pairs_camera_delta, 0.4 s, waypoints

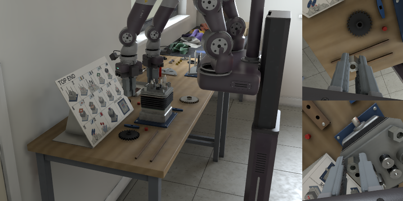R 8 -93 1678, 0 93 36, 68 27 -69, 24. L -85 -32 1405, 0 93 36, 81 -21 54, 16. Base. Camera 694, 0 -93 -36

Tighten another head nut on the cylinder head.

R: position x=+1 y=+0 z=+0 rotation rx=-0.3 ry=-49.2 rz=-19.0 | L: position x=+0 y=+0 z=+0 grip=-16 | base forward=+0 left=+0 turn_left=+0.0
